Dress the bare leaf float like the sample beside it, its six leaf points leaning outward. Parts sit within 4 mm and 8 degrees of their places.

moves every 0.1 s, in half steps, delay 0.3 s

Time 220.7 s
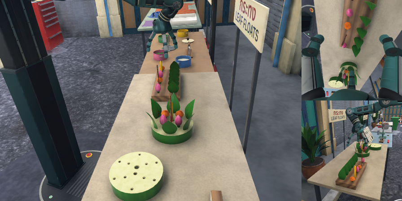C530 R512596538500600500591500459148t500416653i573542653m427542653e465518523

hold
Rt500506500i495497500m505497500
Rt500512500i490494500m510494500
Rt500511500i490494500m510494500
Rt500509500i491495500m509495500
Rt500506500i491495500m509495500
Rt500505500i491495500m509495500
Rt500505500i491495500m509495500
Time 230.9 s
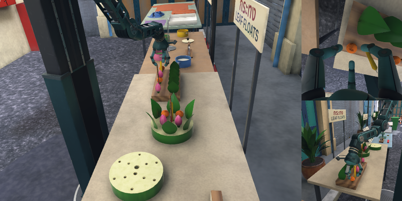C530 R510634593500600500467500405055t500464652i531518652m469518652e470561522

R502534500502500500500
R502532500t500504500i496498500m504498500
R500522500i496498500m504498500
R500510500t500504500i496498500m504498500
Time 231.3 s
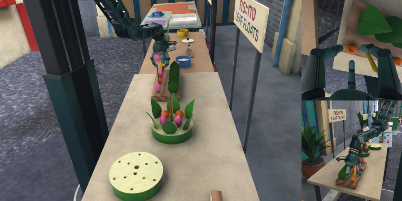C530 R510636593500600500467499405049t500467652i529516652m471516652e470561523

Rt500504500i496498500m504498500
Ri496498500m504498500
Rt500504500i496498500m504498500
Rt500504500i496498500m504498500
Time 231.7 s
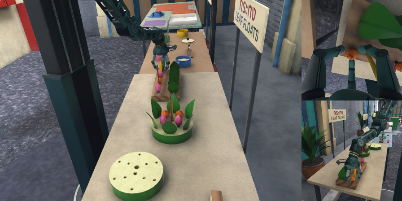C530 R510641593500600500467500405040t500471652i524514652m476514652e471559524

Ri496498500m504498500
Rt500499500i499500500m501500500
Rt500503499i495497498m505497498
R500492500i495497497m505497497
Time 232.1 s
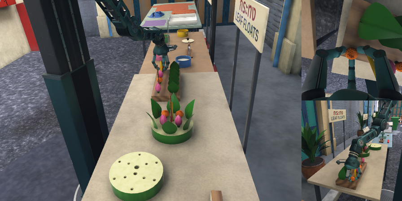C530 R510641593500600501467500405031t500476652i520512652m480512652e471559524

R500474500t500505499m506497498
R500458500i495497498m505497498
R500448498
R507436491500502500500
R519422477502506502500
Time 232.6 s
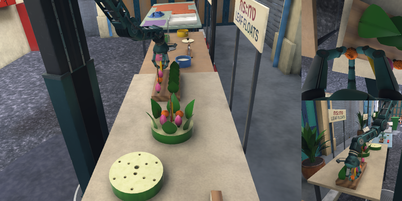C530 R510636593500600501467501405029t500476652i519511652m481511652e470561522

R531416453504510501500
R537420425503512504500
R535432403503512504500
R531446388500512502500
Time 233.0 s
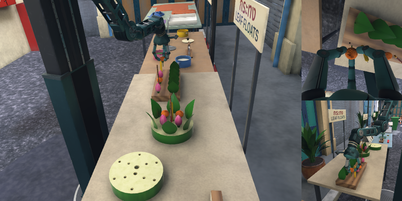C530 R514621588500600503464502407028t500477652i519511652m481511652e469564516

R525460379498512502500
R520470373496512503500
R518478372496512503500
R516482372496512501500
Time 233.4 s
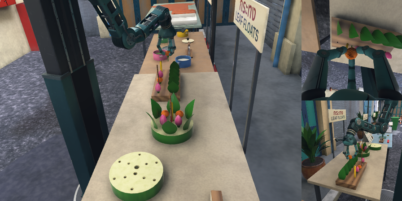C530 R520609569499600504456503410028t500477652i519511652m481511652e468568507

R516484372496512501500
R516486370496512501500
R516486370496514499500
R514488370497514496500
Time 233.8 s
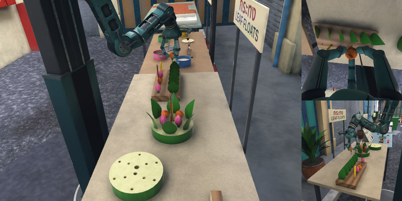C530 R524604542498600503449502414028t500477652i519511652m481511652e464572495

R514488370497514496500
R511490369497514496500
R508490369497516496500
R506492370497516494500
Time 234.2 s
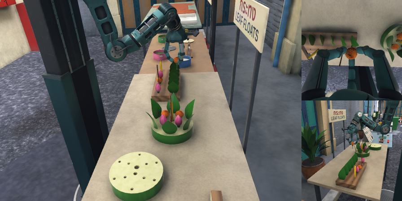C530 R527601515500600502440502420028t500477652i519511652m481511652e459574487

R502494370499514494500
R497496369499514494500
R491498370497516494500
R485502371497516496500
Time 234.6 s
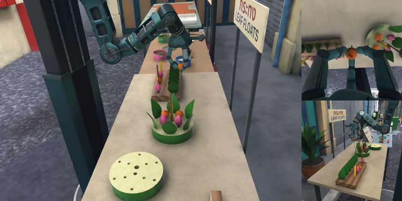C530 R529599487504600501432504427028t500477652i519511652m481511652e457574482

R478506372498514498500
R472510373498514498500
R464516376500514498500
R456522379500514500500
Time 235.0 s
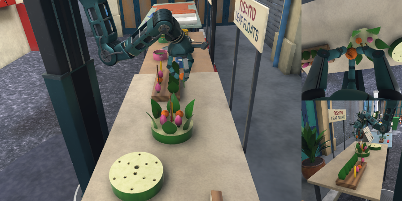C530 R527599460508600501424506435028t500477652i519511652m481511652e458574476

R449526385501514504500
R442530390501514504500
R437536395499514506500
R431540400499514506500
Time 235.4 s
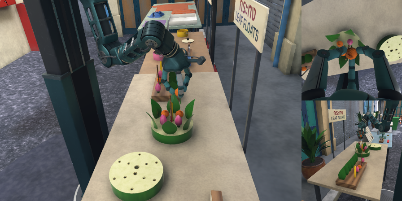C530 R519603433508600501418507443028t500477652i519511652m481511652e458573469

R426544404501514506500
R421550409501514506500
R422554419499512506500
R426556431497512507500
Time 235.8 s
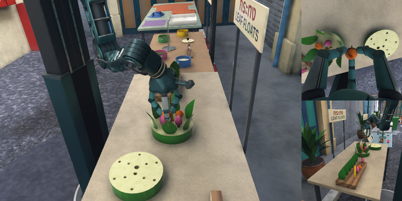C530 R505611411505600501413505452028t500477652i519511652m481511652e458571460

R441552449497510505500
R465544471
R484530488
R495514497498500502500
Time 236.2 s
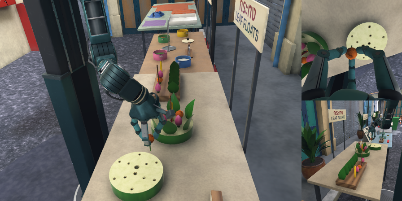C530 R488624393501600501408502461028t500477652i519511652m481511652e454568450

R500502500
hold
Rt500504498i497498499m504496498
R502502502500500498500
